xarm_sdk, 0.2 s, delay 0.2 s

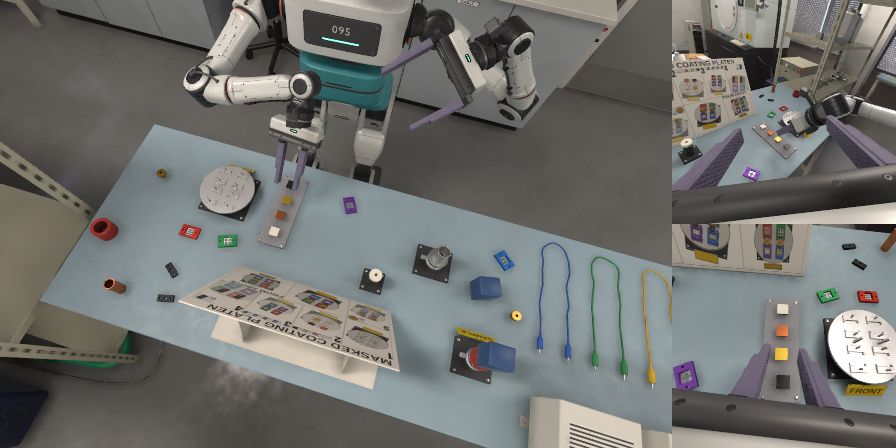R 500 -60 94, 57 -8 -82, -15 -99 0, 42. L 368 183 340, 53 -77 -35, -70 -63 33, 128. Base. Camera 947 147 910, -40 -5 -92, -23 97 4
right.set_servo_cartesian([500.1, -60.4, 93.8, -179.8, -35.0, -8.9])
right.set_gripper_position(281)
left.set_servo_cartesian([367.5, 183.2, 339.5, 137.1, -61.2, -8.6])
left.set_gripper_position(850)
base.move(0.0, 0.0, 0.0)

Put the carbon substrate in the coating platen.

right.set_servo_cartesian([500.3, -60.1, 94.0, -180.2, -34.9, -8.6])
left.set_servo_cartesian([367.8, 183.3, 339.5, 137.2, -61.2, -8.6])
base.move(-36.6, 0.0, 0.0)
